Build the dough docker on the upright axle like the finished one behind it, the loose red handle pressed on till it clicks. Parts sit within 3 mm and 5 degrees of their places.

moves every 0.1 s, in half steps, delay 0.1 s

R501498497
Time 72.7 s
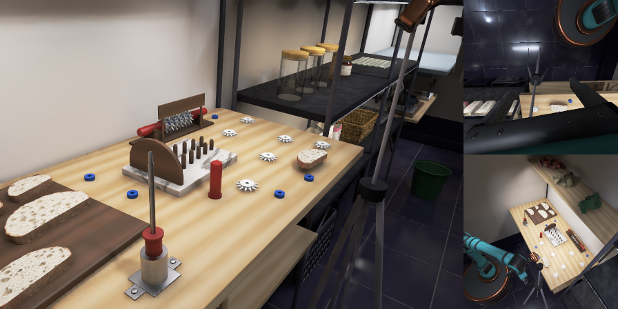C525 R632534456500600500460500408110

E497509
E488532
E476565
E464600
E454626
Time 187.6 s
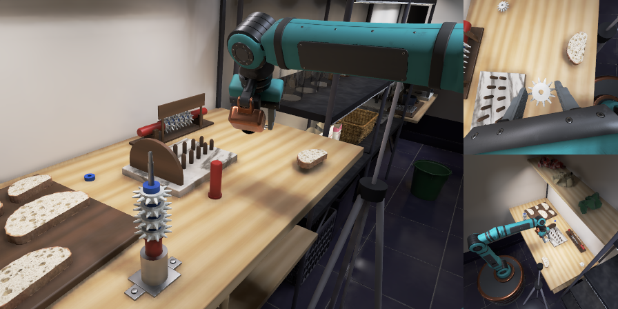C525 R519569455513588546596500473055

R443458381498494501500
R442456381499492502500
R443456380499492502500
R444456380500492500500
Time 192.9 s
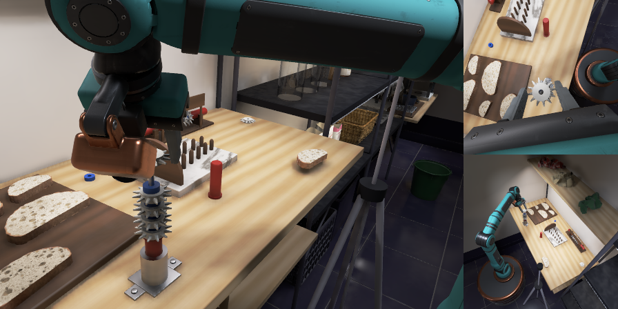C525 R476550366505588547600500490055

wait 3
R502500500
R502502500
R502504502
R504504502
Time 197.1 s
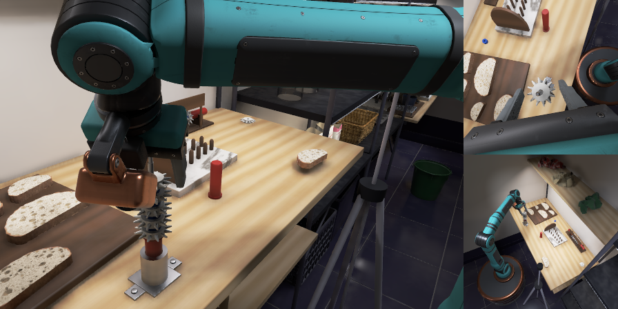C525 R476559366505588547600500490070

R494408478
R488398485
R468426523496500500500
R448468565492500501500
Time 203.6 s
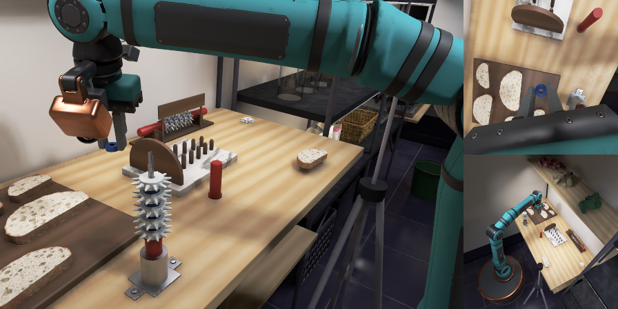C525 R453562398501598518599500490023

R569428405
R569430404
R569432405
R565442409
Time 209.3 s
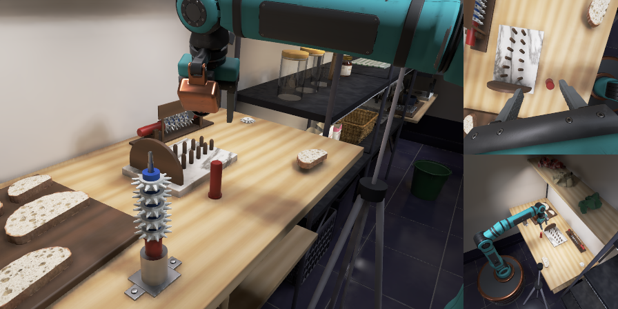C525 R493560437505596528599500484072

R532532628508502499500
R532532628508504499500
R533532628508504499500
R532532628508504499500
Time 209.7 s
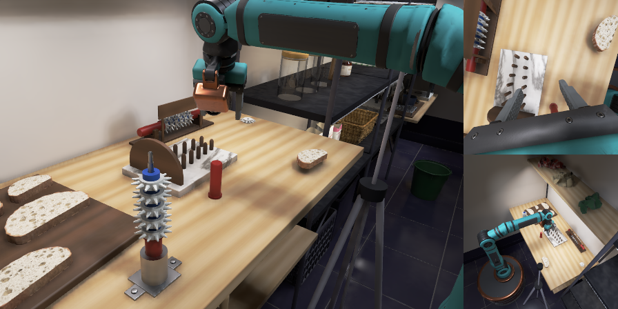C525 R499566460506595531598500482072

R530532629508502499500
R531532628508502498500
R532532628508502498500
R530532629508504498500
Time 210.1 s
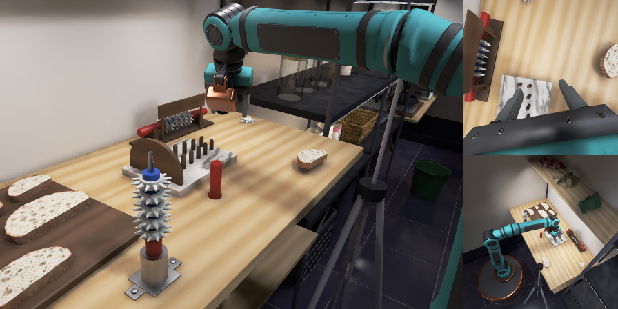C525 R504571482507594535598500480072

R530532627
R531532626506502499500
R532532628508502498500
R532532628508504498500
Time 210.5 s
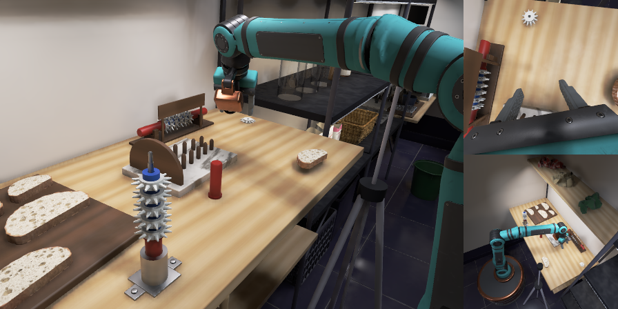C525 R509577504508592537598500479072

R531532628508504498500
R529532627508504498500
R530532627508502498500
R530530624508502500500
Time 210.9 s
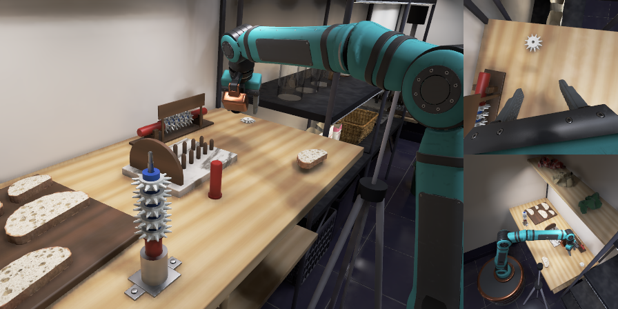C525 R514583527510591540597500477072

R531530624508502500500
R529528618
R525524599506502499500
R517516576
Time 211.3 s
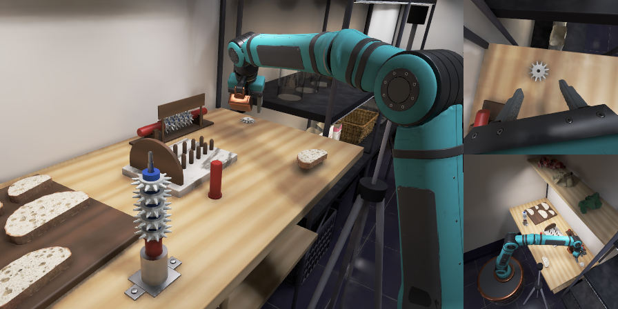C525 R520590551511589544597500475072

R511508543504502499500
hold
hold
hold
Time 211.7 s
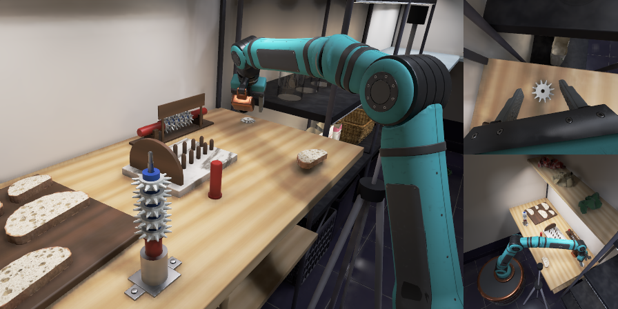C525 R522592559512589545597500474072

hold
hold
hold
R499496496
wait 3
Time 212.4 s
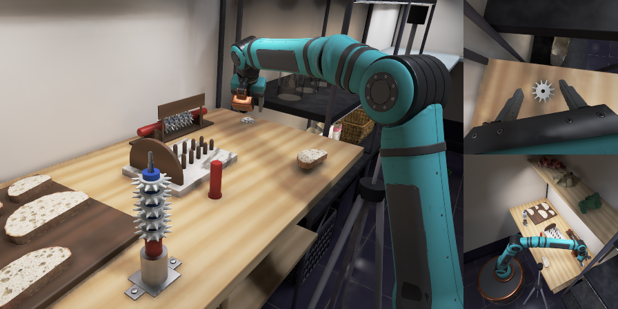C525 R522592559512588545597500474072

R501512498
R501530496
R501544496
R501546496
R501536498
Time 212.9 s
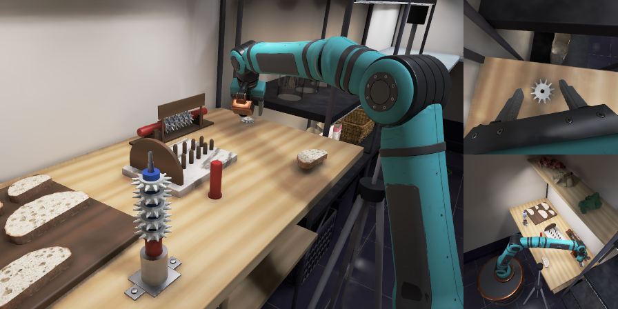C525 R522597559512588545597500474072

R501524498
R499510498
hold
hold
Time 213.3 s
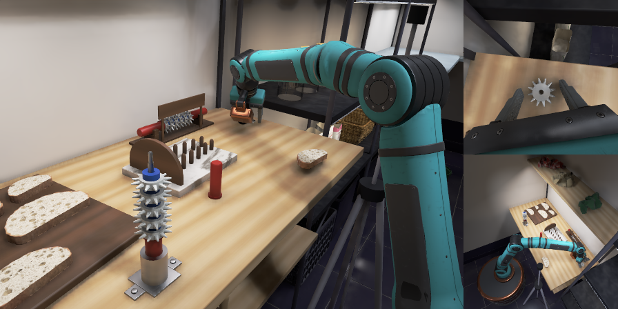C525 R522602559512588545597500474072

R501496498500502500460
R501496498500502500460
R501496498500500500460
R501498498500500500490
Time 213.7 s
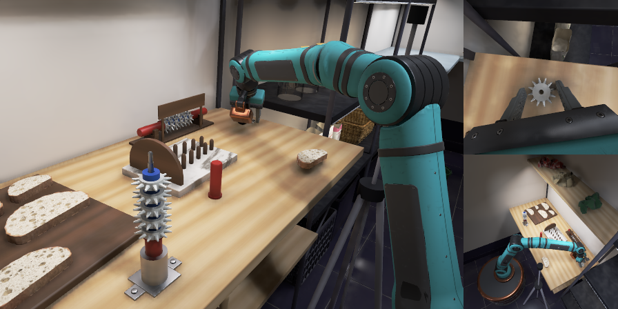C525 R522602559512588545596500474055

R501498498500500500490
R501498498500500500490
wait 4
R500470492
R497444480
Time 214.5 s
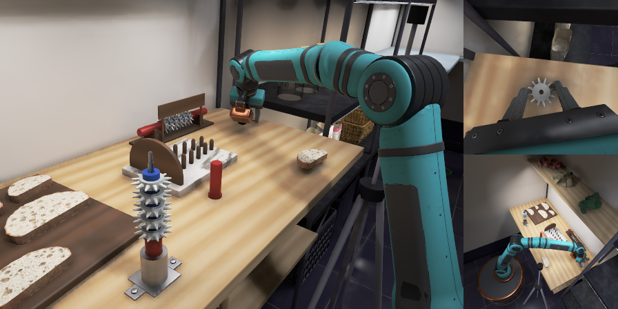C525 R522602559512588545597500474055

R491422451
R482422420502498499500
R475434393
R472446379500496500500
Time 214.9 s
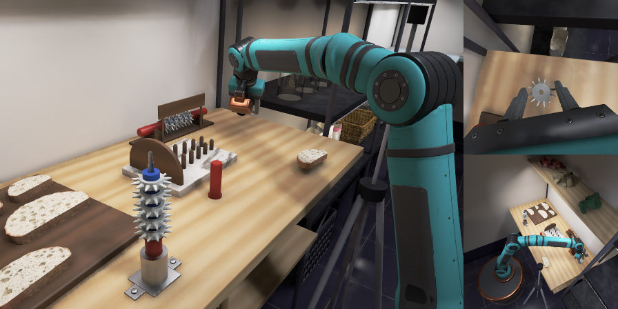C525 R519590550512588546597500474055

R471456375
R473460373498496501500
R472462373
R472462371500496500500
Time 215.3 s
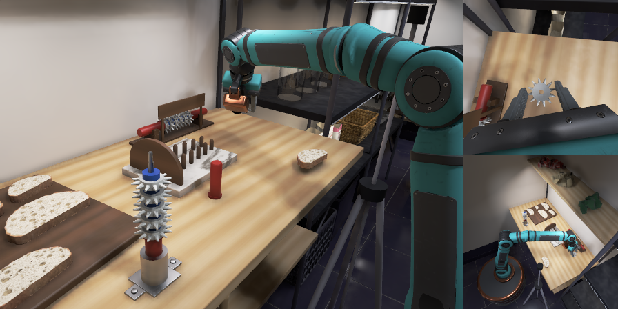C525 R514583529511588546597500476055

R471460371500496500500
R471460371
R470460371498496500500
R471460373
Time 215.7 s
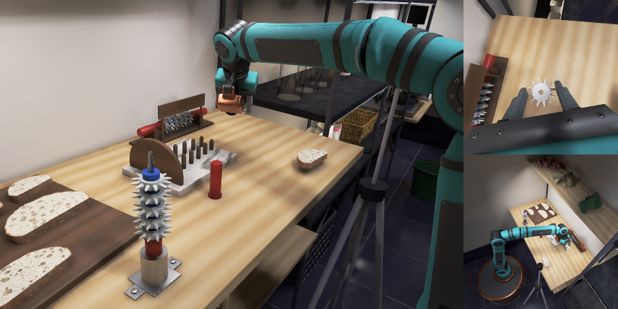C525 R509576507510588546598500478055

R472460371498496500500
R470460371
R471460371500496500500
R470460371
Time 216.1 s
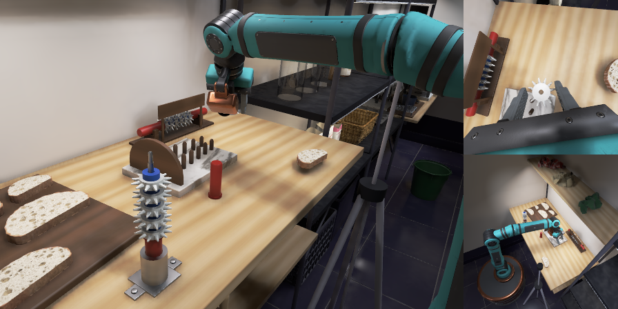C525 R504570485510588546598500480055

R470460371500496500500
R471462371498496500500
R472462373498496500500
R471460373
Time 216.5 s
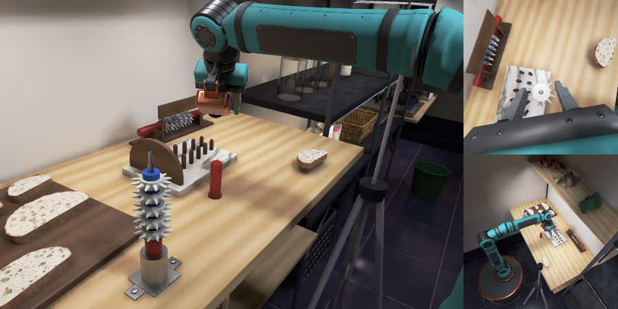C525 R499563462509588547598500482055

R470460373498496502500
R470460373
R470462373498496500500
R471462373
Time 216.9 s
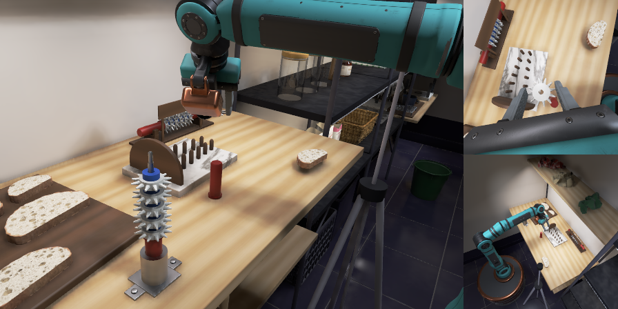C525 R493557441507588547599500484055

R472462373500496500500
R471460373
R471460373500496500500
R470460373498496500500
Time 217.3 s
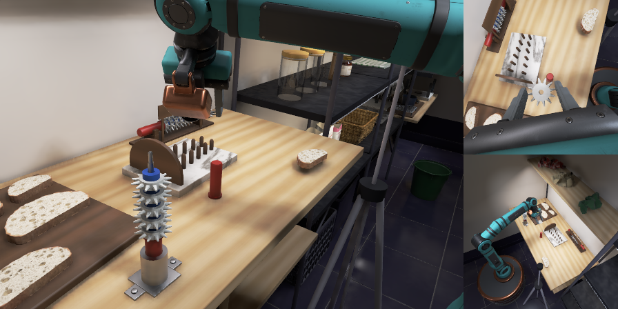C525 R488550419506588547599500486055

R468462373
R469462373498496500500
R470464373
R471466375
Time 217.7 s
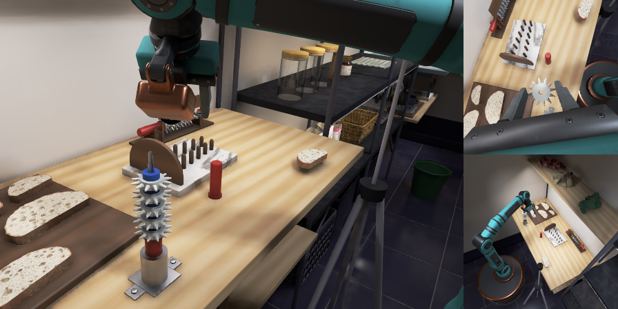C525 R482543394505588547599500489055

R473476386498498500500
R477490402
R481504418
R484514427
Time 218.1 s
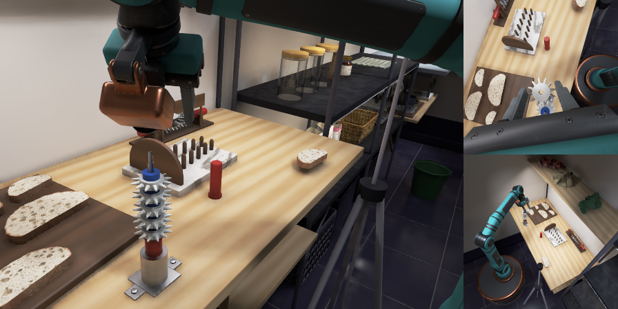C525 R478541378505588547599500490055

R485520437500500500500
R488520447
R492514467
R498506484
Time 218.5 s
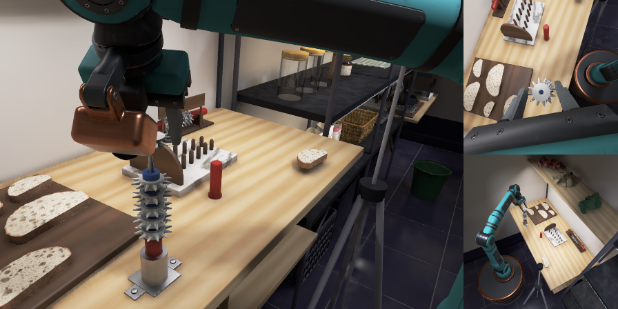C525 R476544367505588547599500490055

hold
hold
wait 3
R504498504
hold
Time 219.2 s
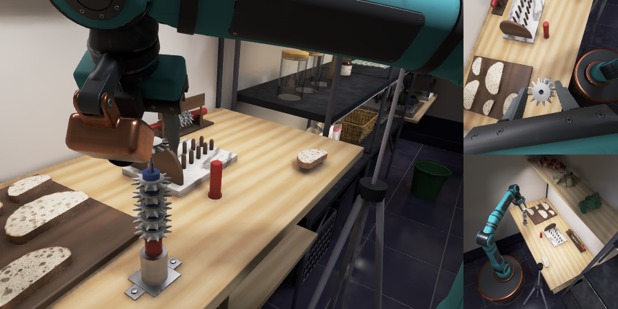C525 R475545366505588547599500490055

hold
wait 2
R502500502
R502504502
R502508500
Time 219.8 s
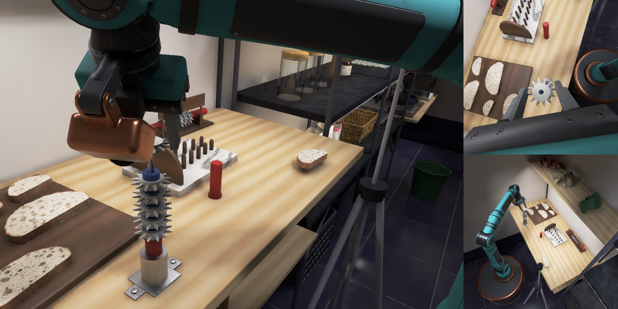C525 R476545366505588547599500490055

R504510500
R504510500
R504510502
R502510502
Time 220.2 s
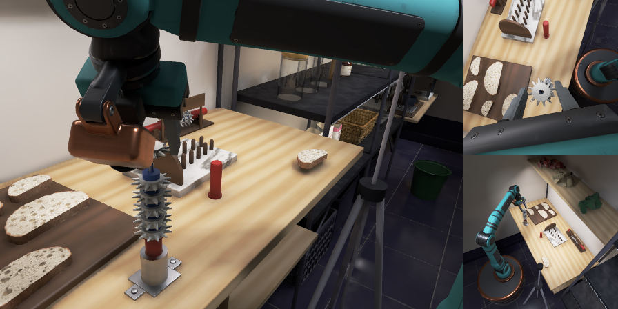C525 R476547366505588547599500490055

R502510502
R502510500
R502510500
R502508500
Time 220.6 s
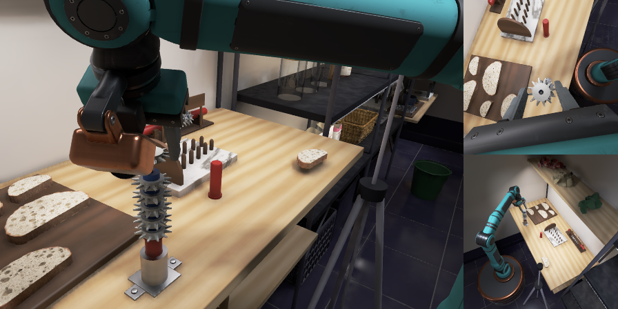C525 R476549366505588547599500490055

hold
hold
hold
R504506502
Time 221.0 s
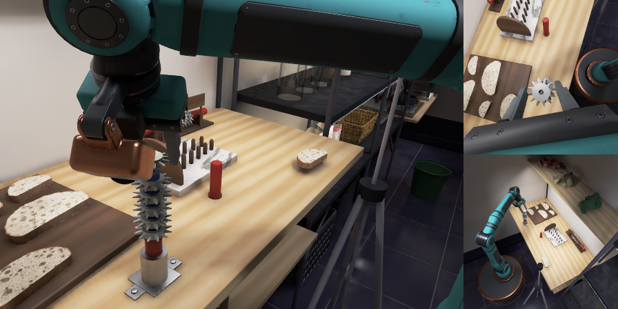C525 R475550366505588547599500490055

R504514502
R504516500
R502510500
R502504500
